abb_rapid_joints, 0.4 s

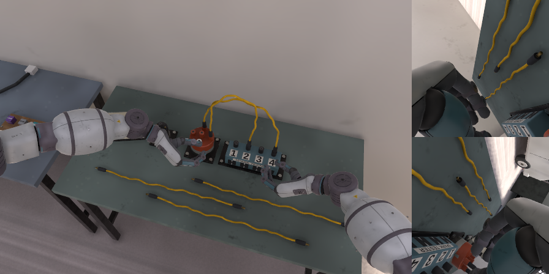R joints 78 61 -92 89 -24 44 -11, 714 -235 171, 74 61 -29, -67 68 -30, 20, tips 21 38 153, 34 78 155, 9 79 155. L joints 85 45 -100 88 -25 42 -5, 712 41 173, 58 -74 -33, 81 52 26, 20, tips 22 -38 153, 34 -78 155, 9 -79 154. Torso joints 551. Camera 143 -172 1149, 53 17 -83, 29 -96 -2
T_ROB_R: MoveAbsJ [77.8,61.2,-91.6,89.2,-24.5,44.0,-10.7], vmax, fine, tool0;
T_ROB_R: g_MoveTo 20.5;
T_ROB_R: Set_thumb [21.3,37.5,153.4];
T_ROB_R: Set_index [33.8,78.0,154.8];
T_ROB_R: Set_middle [9.0,78.7,154.6];
T_ROB_L: MoveAbsJ [85.3,45.1,-99.9,87.9,-25.3,42.2,-4.8], vmax, fine, tool0;
T_ROB_L: g_MoveTo 20.0;
T_ROB_L: Set_thumb [21.5,-38.0,153.1];
T_ROB_L: Set_index [33.7,-78.2,155.0];
T_ROB_L: Set_middle [9.4,-78.6,154.4];
Set_torso [551.5];

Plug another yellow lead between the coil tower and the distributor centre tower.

T_ROB_R: MoveAbsJ [87.0,62.8,-98.1,86.8,-37.4,56.6,-0.9], vmax, fine, tool0;
T_ROB_R: Set_thumb [21.6,38.2,153.3];
T_ROB_R: Set_index [33.8,77.8,154.7];
T_ROB_L: MoveAbsJ [95.6,39.1,-109.3,84.7,-32.5,53.7,7.1], vmax, fine, tool0;
T_ROB_L: g_MoveTo 19.3;
T_ROB_L: Set_thumb [21.5,-38.2,153.1];
